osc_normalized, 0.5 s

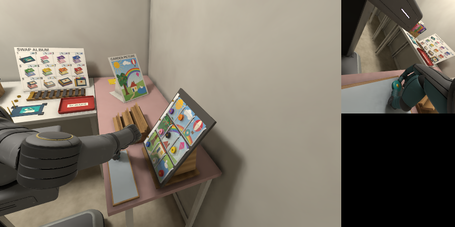R 350 88 10, -1 1 -100, -57 82 1, 11, tips 14 23 90, 15 55 91, 6 37 57. Base. Camera 333 -450 611, 39 73 -56, 91 -40 11

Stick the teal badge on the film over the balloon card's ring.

[-0.001, 0.002, 0.073, 0.000, 0.000, 0.000, 0.79, -0.001, -0.033, 0.011, -0.005, 0.028, 0.015, 0.000, 0.007, -0.011, 0.000, 0.000, 0.000]
